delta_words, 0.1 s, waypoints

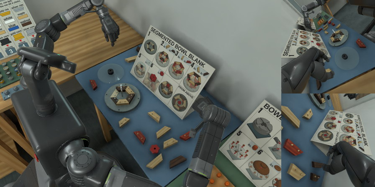R 277 819 518, 43 87 23, -52 3 86, 18, tips 15 23 125, 15 70 126, 7 43 74, -10 40 67, -21 39 59. L -175 767 957, -1 100 0, -59 -1 81, 22, tips 15 -21 124, 15 -72 125, 6 -44 74, -10 -40 66, -21 -39 60. Base. Camera 931, -1 79 61, 100 1 0

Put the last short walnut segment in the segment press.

R right 61 down 15 near 13 ccw 2 tipright 1 close 1t500501500i500500500m500500500r500500500l499500500 L left 1 ccw 1 open 1t500500500i500500500m500500500r500500499l500500500 B500500500
